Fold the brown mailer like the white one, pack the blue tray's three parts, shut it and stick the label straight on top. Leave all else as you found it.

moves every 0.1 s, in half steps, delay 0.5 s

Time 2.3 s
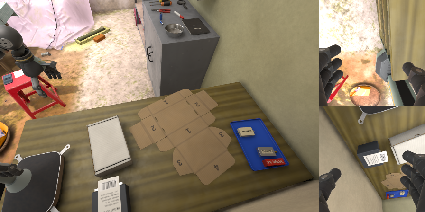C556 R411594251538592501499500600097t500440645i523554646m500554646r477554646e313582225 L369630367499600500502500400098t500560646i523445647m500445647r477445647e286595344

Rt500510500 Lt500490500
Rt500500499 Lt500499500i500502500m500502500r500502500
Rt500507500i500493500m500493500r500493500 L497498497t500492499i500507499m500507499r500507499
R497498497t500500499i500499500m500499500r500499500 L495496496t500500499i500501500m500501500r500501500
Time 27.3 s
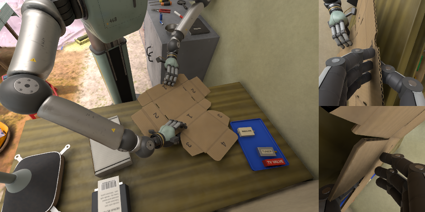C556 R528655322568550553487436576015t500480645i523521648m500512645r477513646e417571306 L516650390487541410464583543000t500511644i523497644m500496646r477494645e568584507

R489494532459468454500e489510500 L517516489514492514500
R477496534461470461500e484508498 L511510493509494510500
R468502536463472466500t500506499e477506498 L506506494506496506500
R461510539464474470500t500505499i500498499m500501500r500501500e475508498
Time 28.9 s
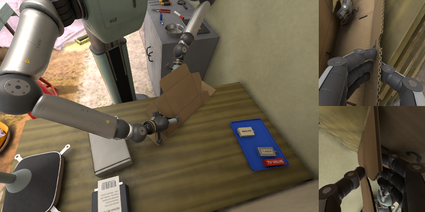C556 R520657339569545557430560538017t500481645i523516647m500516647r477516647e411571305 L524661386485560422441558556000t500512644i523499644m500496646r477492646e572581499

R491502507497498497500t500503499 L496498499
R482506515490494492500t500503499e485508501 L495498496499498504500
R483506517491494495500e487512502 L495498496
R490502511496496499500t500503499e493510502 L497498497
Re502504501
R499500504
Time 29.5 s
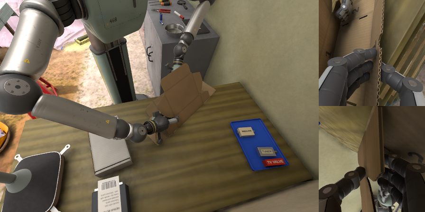C556 R520657339569545556430561537017t500481645i523516647m500516647r477516647e411571305 L524661387485561422441558556000t500512644i523499644m500496646r477492646e572581500

hold
R499500504502500501500i500501500m500501500r500501500 L499498497501498503500
R507492498518508510500t500498500i500504500m500504500r500504500 L501496496506498508500
R520484490538522526500t500493500i500508500m500508500r500508500 L505494493512500515500
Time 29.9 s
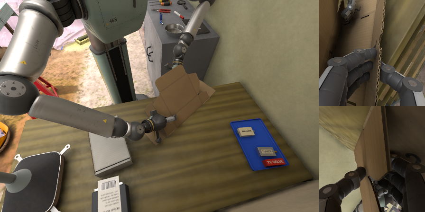C556 R518658341569546556431565532016t500482645i523516647m500516647r477516647e408572306 L523661386485560421440558556000t500511644i523499644m500496646r477492646e572581499

R533476480556534539500t500488500i500510500m500510500r500510500 L507494492518500521500
R539472473567540549500t500484499i500511500m500511500r500511500 L510494491525498526500
R542476470571540557500t500483499i500510500m500511500r500510500 L512496489528500529500
R545486467570542561500t500486499r500507500 L515496488530500534500i500502499m500512495r500515493
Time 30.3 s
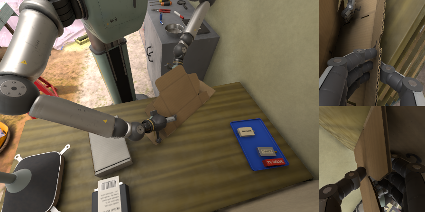C556 R519657340569545557430561536017t500482645i523517647m500517647r477517647e409572306 L523660386483561422439555556000t500511644i523499644m500496646r477492646e572581499

R548494466570542567500t500492500m500504500 L515500488534500537500
R547502468567538568500t500501501 L516504491536500536500e515484444
R542502472555530560500t500505501 L513504492531498532500e512488449
R530504481540522544500 L510508495525498526500
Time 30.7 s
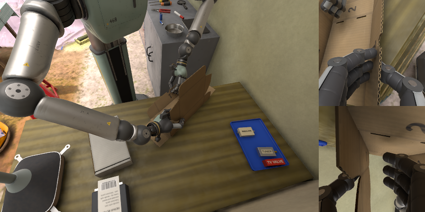C556 R526652336569542558431518570041t500469645i523528647m500527647r477527647e410575306 L525659384474567431432538562000t500511644i523499645m500496646r477492646e574577496

R516500491523514525500 L503508499516500516500
hold
R500496500 Li500501500
R500496500500500500500 L496510505
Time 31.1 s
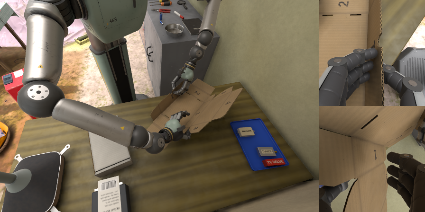C556 R536652329565546561461450578054t500461645i523533647m500533647r477532647e420579308 L528658381457573447427506568000t500512644i523499644m500496646r477492646e577573487

hold
Ri500501500r500501500
R491498490497498503500t500496500i500504500m500504500r500504500
R478498477495496509500t500495500i500505500m500505500r500505500
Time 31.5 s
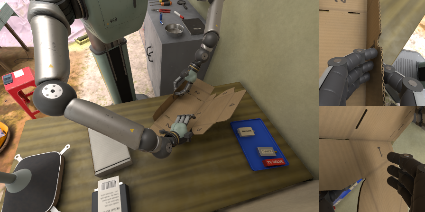C556 R539652327562547563477434572050t500465645i523533647m500533647r477533647e428581310 L529658380450573453427494568000t500512644i523499644m500496646r477492645e578572481

R471500473489502513500
R471504479481512517500
R467502497479518518500e459468484
R466494518483518513500r500501500e452472485
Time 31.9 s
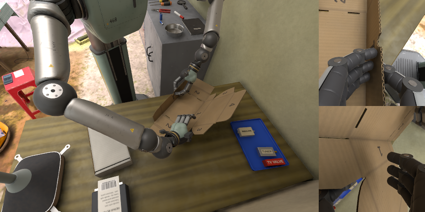C556 R539652326562547563477434572050t500465645i523533647m500533647r477533647e428580310 L529658380450573453427494568000t500512644i523499645m500496646r477492645e578572481

R466482537489512507500
R469472551495506502500
R486470559
R503474563
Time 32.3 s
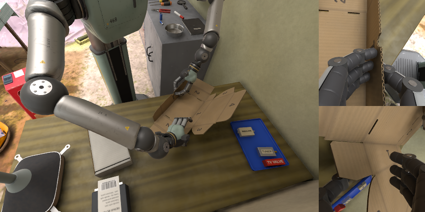C556 R533653322559561553490441580059t500461645i523537647m500537647r477537647e422574307 L529658380450573453427494568000t500512644i523499645m500496646r477492645e578572481

R523484561t500502500
R538494556t500503500
R549506543
R552516527t500504499 Lt500478488m500512494r500513494
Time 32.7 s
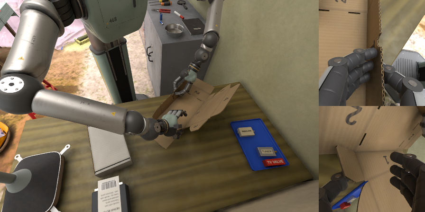C556 R527649329560566545497445584061t500459645i523537647m500537647r477538647e414571306 L529658380450573453427494568000t500512644i523499645m500496646r477492645e578572481

R546516514
R530512504t500503499 Lr500511496
R504500499
R477490500t500501500
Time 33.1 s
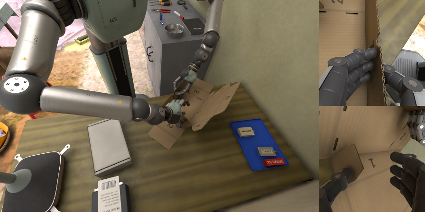C556 R533647341560566545497445584061t500458645i523537647m500537647r477538647e416571306 L529658380450573453427493568000t500512644i523498645m500496646r477493645e578572481

R451480493e458480487
R432476482t500500501
R427478472505504504500t500499501
R427484466511510510500
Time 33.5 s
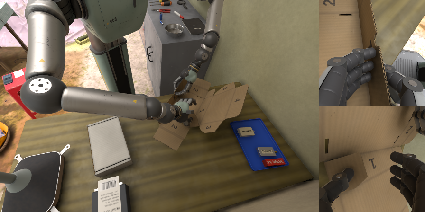C556 R541650344560566546497445584058t500462644i523537647m500537647r477538647e426574308 L529658380450573453426493567000t500512645i523497645m500496646r477494645e578572481

R428486475522522523500t500499500
R426484487532534535500t500499500
R427484498539542539500
R427484504540544542500
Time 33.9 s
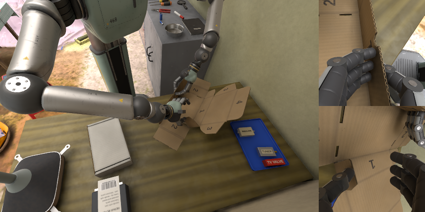C556 R530646341560566545497445584058t500462645i523537647m500537647r477538647e417571306 L529658380450573453426493567000t500512645i523497645m500496646r477494645e578572482

R428492513537540539500e454490505
R432502525532534530500 Li500504498r500510496
R449516537522526521500
R470530543514518514500
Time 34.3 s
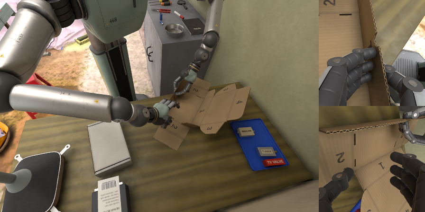C556 R514643337556569546525433570059t500461645i523537647m500537647r477538647e403568305 L529658380450573453426493567000t500512645i523497645m500496646r477494645e578572482

R500534536507510509500
R526532524503504503500
R545516503
R554498485
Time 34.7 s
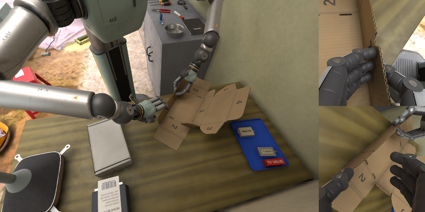C556 R499643340552570549559429539059t500461645i523537647m500537647r477538647e390567306 L529658380450573453426493567000t500512645i523497645m500496646r477494645e578572481

R560488487
R563486501e564496493
R561488519
R554492538500500500500 Lr500509497
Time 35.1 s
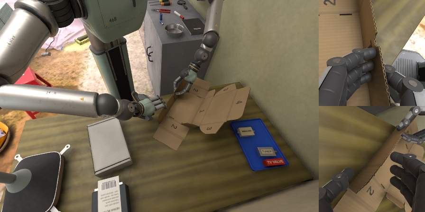C556 R500650347551570549565431531059t500461645i523537647m500537647r477538647e391571307 L529658380450573453426493567000t500512645i523497645m500496646r477494645e578572481

R540500556
R524506566t500502500
R507508564t500503500
R494508553
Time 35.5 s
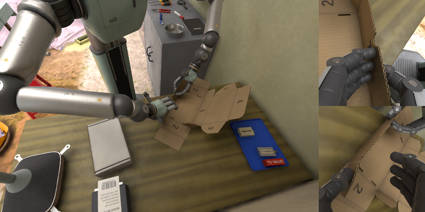C556 R514648345551570549565431531061t500459645i523537647m500537647r477538647e403572306 L529658380451573453426493567000t500512645i523497645m500496646r477494645e578572481

R491506533t500502500
R494502511 Li500502500
R500496481
R508490454
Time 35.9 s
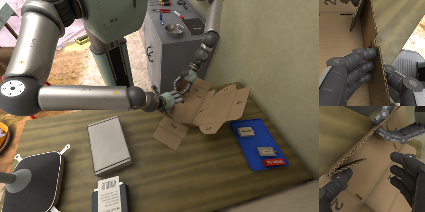C556 R521648356551571549565431531060t500459645i523537647m500537647r477538647e413574306 L529658381450573453426493567000t500512645i523497645m500496645r477494645e578572482

R502486433
R488490426t500499500e483476494
R480492436
R479494452
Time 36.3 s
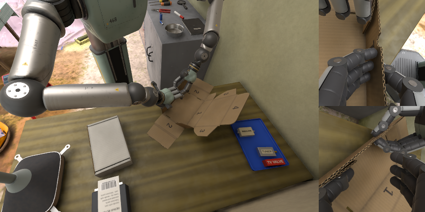C556 R520649361551571549565431531058t500461645i523537647m500537647r477538647e413576307 L529658381450573453427493568000t500512645i523499645m500496645r477493645e578572481

R485498476t500499500
R493498489
hold
hold
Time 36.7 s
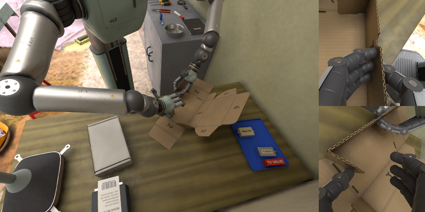C556 R520647347551570549565431531058t500461645i523537647m500537647r477538647e411573306 L529658381450573453427493568000t500512645i523498645m500496645r477493645e578572481

hold
R506494483486482486500
R515488465472464471500
R521484452465452460500 L497512503
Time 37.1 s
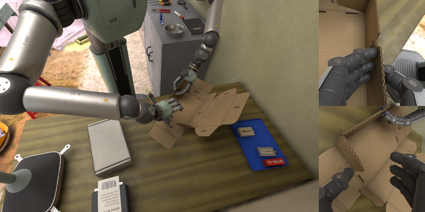C556 R517646342551570549565431531059t500461645i523537647m500537647r477538647e408571305 L529658381450573453427493568000t500512645i523498645m500496645r477493645e578572481

R522488450460446456500
R528500463458448456500
R533514484460454458500e529494502
R537516515469466468500
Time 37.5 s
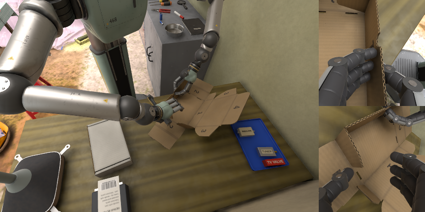C556 R518645339552570549557429542059t500461645i523537647m500537647r477538647e408571305 L529658381450573453427493568000t500512645i523498645m500496645r477493645e578572481

R540510537479480480500
R543504547491492490500 Lt500477487i500502499m500511495
R549502547
R554510534
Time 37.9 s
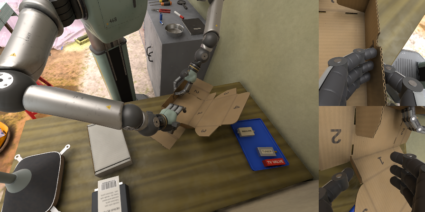C556 R524644331555567549512435575059t500461645i523537647m500537647r477538647e412567305 L529658380450573453427493568000t500512645i523498645m500496645r477493645e578572481

R558520522
R549524511 L496512505
R537524504
R513510500
